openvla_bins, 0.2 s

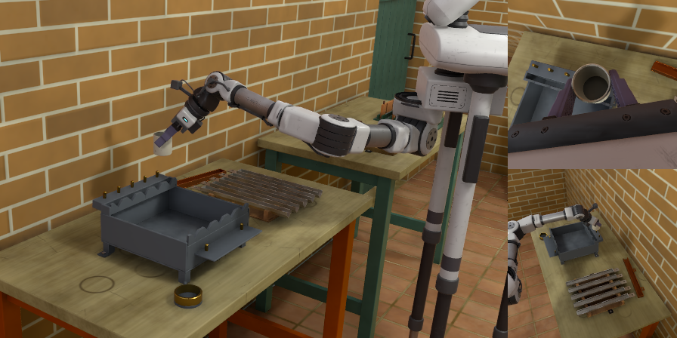R -253 -83 1792, -73 62 29, 10 -33 94, 51. Base. Camera 792, 6 -94 -33

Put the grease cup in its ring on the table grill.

145 140 97 128 127 128 104 128 128 128
